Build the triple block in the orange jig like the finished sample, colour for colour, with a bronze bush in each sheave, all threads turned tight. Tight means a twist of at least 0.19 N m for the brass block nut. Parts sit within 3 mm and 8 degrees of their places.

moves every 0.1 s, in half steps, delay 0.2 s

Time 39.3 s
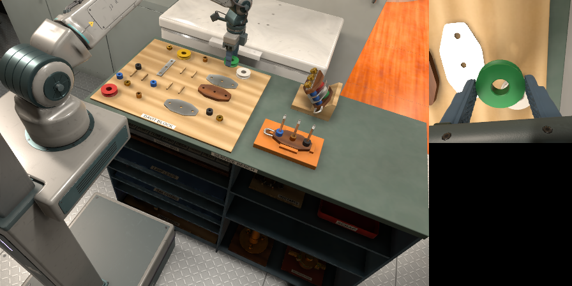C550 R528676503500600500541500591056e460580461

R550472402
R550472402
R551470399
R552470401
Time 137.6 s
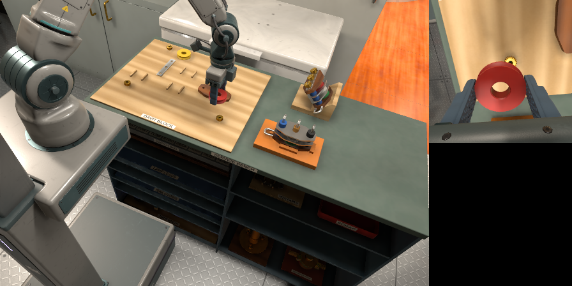C550 R516665438499600500541500591056e457543431

R603482467
R603484467
R603484467
R602486465
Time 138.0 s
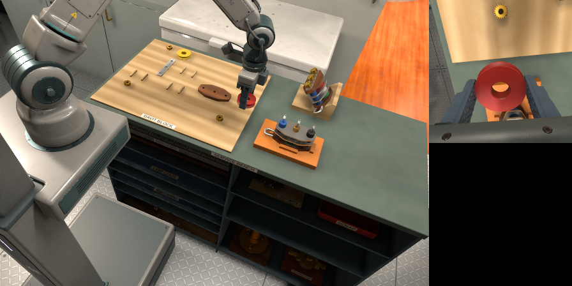C550 R538661431499600500541500591056e470551428

R600490466
R596494470
R582502475
R565512480
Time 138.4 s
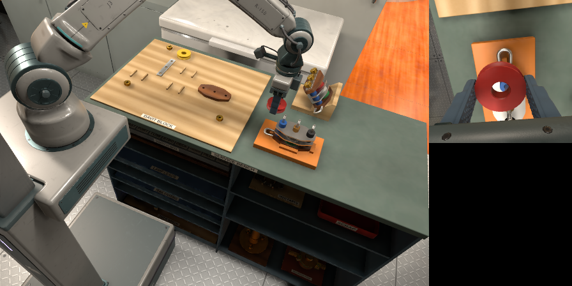C550 R560658424499600500541500591056e483563422

R540520487
R519522495
R506514500
hold
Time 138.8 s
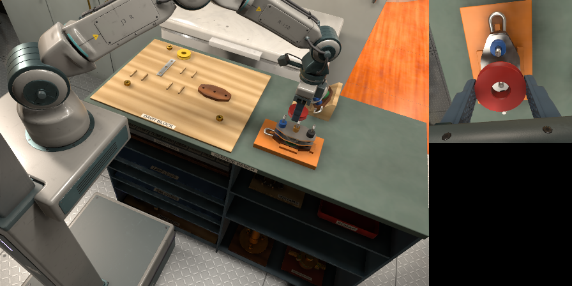C550 R572661420500600500541500591056e490573418

hold
hold
hold
R505508496
R508518493499500496500
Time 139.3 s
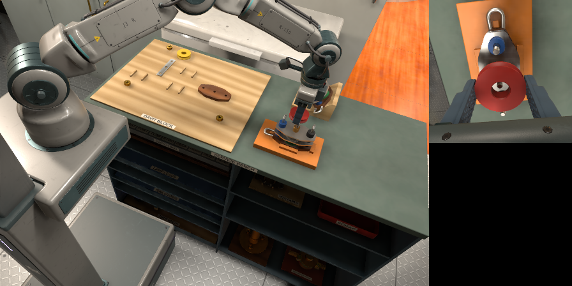C550 R572662421500600500541500591056e490573418

R509530495496500489500
R504534499491500482500
R498532501491500482500
R497526499492500484500
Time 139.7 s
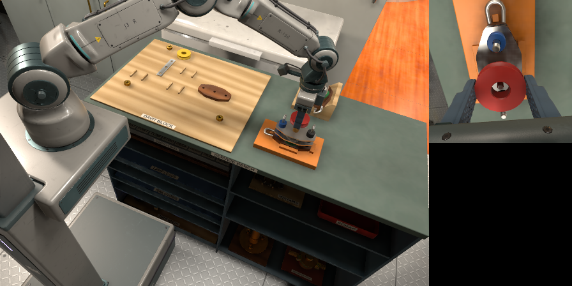C550 R574668420507600497541500591056e489574421

R499518498
R500512500
R503506497
R504502494
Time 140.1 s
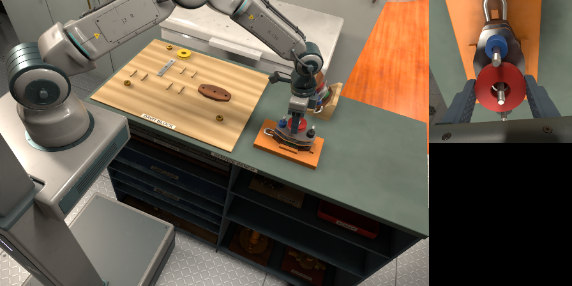C550 R573673420514599493541500591056e488573424

R506502498
R506502504
R503502501503500507500
R502504499508500516500
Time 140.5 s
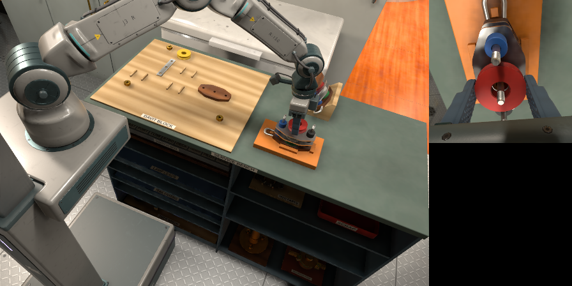C550 R574673419513599494541500591056e488575423

R499506498510500520500
R498506501508500516500
R498504501505500509500
hold
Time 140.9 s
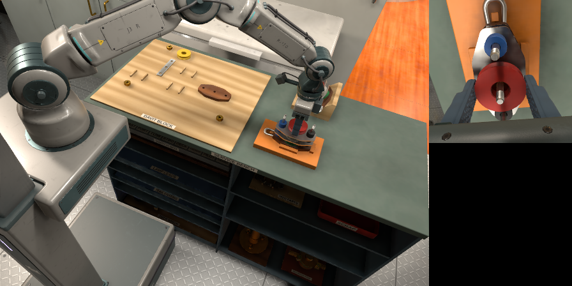C550 R574674419501600499541500591056e493580418

hold
hold
R498510501
R498518501500500500511
R498516501
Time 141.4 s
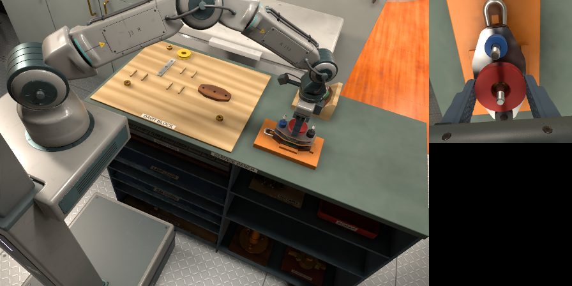C550 R574674419500600500541500591056e493581417

R500502500
R500478500
R500454500
R497428503
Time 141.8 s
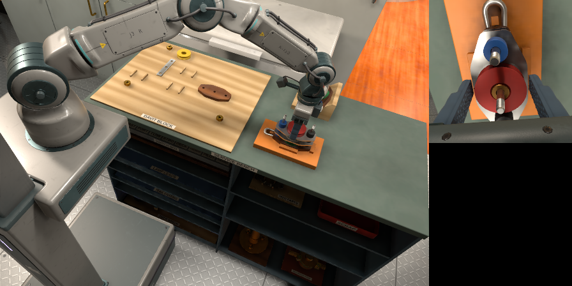C550 R574677419500600500541500591067e494582418

R490414508500500500515
R467426532e461442528
R440454555
R425480572
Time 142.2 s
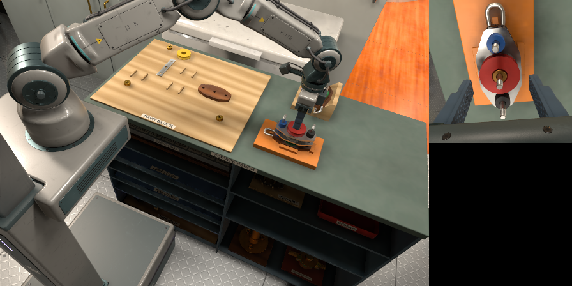C550 R572661421501600500541499591082e488571420

R420494571
R420506571
R421514573
R423520572
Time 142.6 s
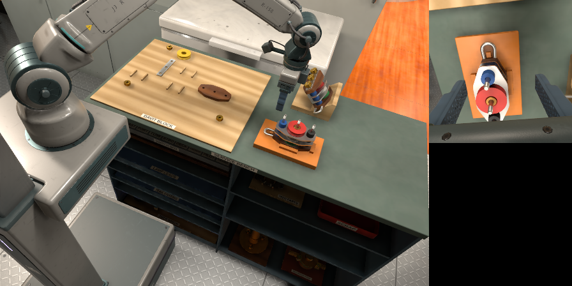C550 R556657435500600500541500591082e476559429

R424528570
R425534567
R426540569
R428542568
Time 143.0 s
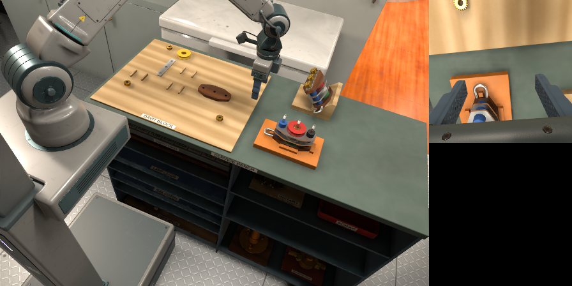C550 R540662450500600500541500591082e466555438

R427546566
R430550563
R432552562
R439552558
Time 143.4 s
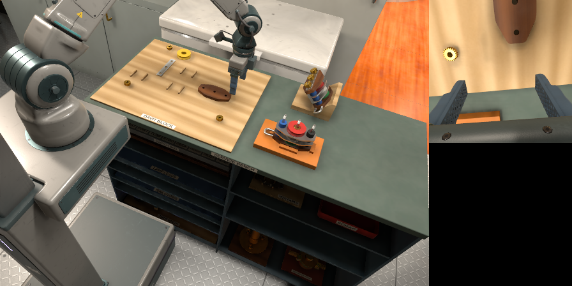C550 R524672464500600500541500591082e459557446

R449550547
R463540533
R476530522
R489514511
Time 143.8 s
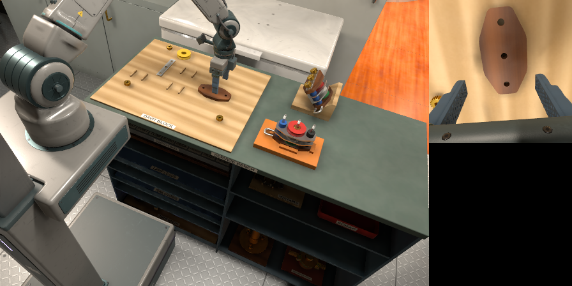C550 R512683475500600500541500591082e455561453

hold
hold
R502500499
R502504499
R500518500500498500500
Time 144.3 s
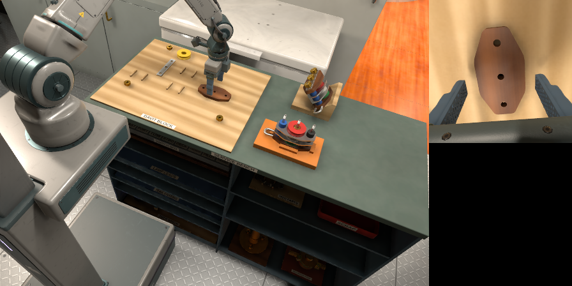C550 R509685477500600500541500591082e455562454

R498532501
R501536502
R500530500
R500516500
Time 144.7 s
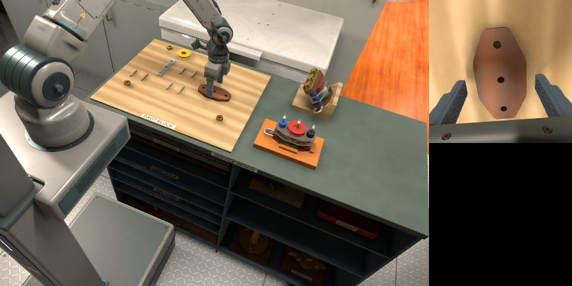C550 R509690477500600500540500591082e457566455

R500504500
hold
R500500500500500500460
R500500500500500500460
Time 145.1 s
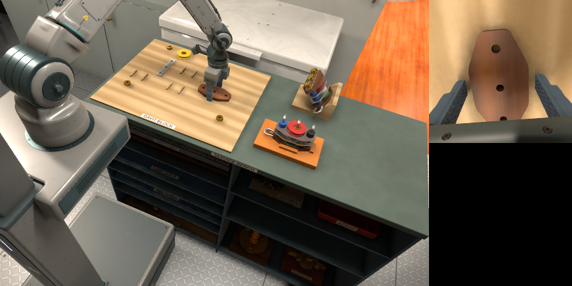C550 R509693477500600500541500591082e457567456

R500500500500500500460
R500500500500500500490
R500496500500500500490
R501478497500500500490
R504456494
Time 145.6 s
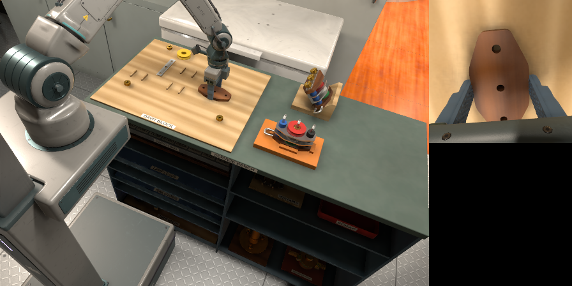C550 R509693477500600500541500591064e457567456

R524436478
R544428459
R563434442
R571444432
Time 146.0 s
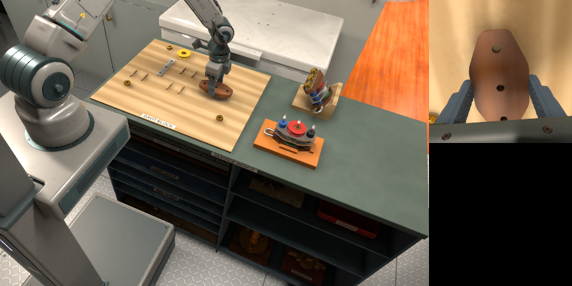C550 R513683474500600500540500591064e457560451

R576454430
R580458429
R579462427
R578462425
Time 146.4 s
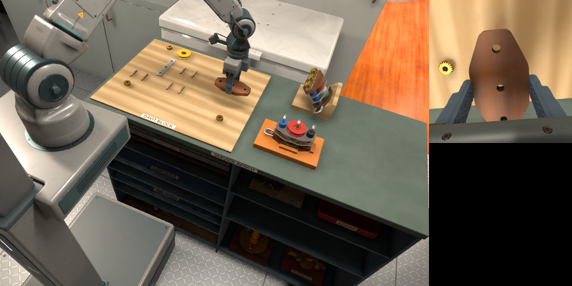C550 R528671461500600500541500591064e464557441

R579462427
R579464427
R581468426e542522465
R580470424
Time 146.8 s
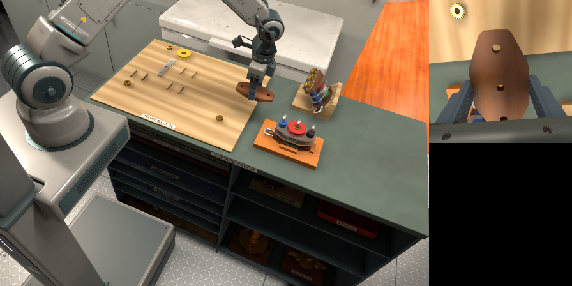C550 R545663445500600500541500591064e473558432

R579478427
R577488428
R568502438
R556512451
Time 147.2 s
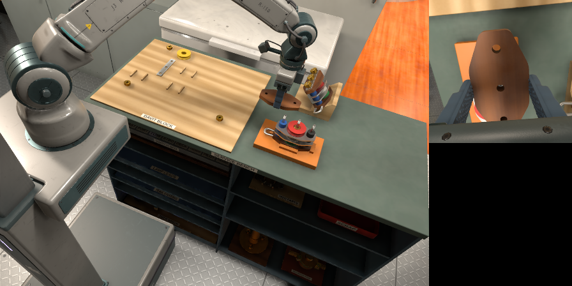C550 R563658429500600500541500591064e484566423

R535520469
R518522485
R505516496
hold
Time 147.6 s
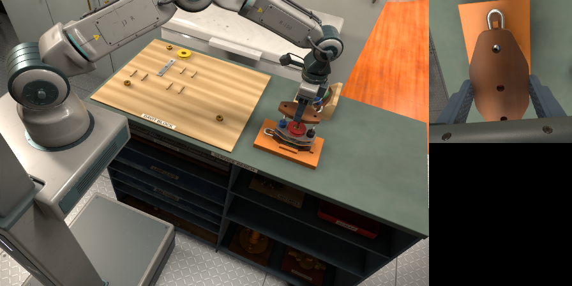C550 R573661420500600500541500591064e490574418

hold
hold
R501502497
R503506497
R503508497
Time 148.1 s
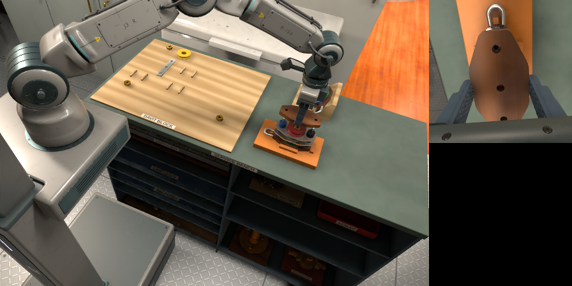C550 R573662420500600500541500591064e491574418

R502508499
R500510500
R500510500
R500508500
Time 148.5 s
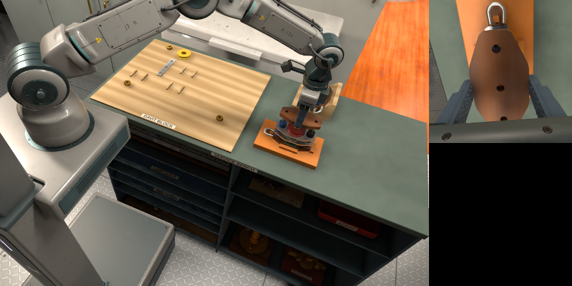C550 R574664419500600500541500591064e491576418

R500502500
hold
hold
R500514500
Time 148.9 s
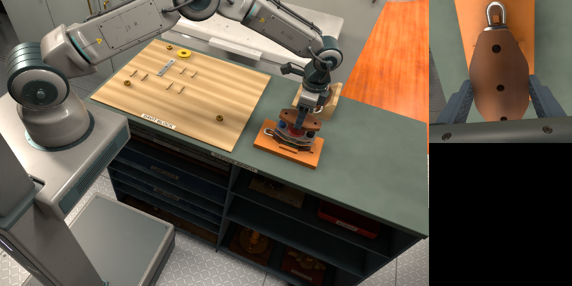C550 R574665419500600500541500591064e491576418

R500530500
R500534500
R499528498500500500511
R500526500
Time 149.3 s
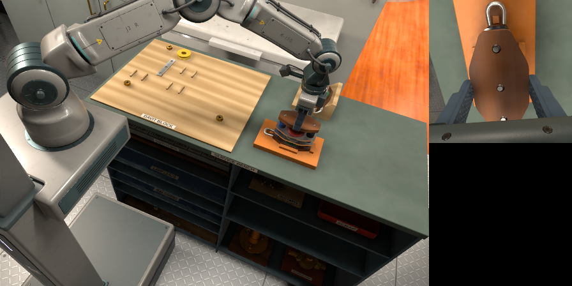C550 R574668419501600500541500591064e492578418

R500524500
hold
R497492499
R500476500
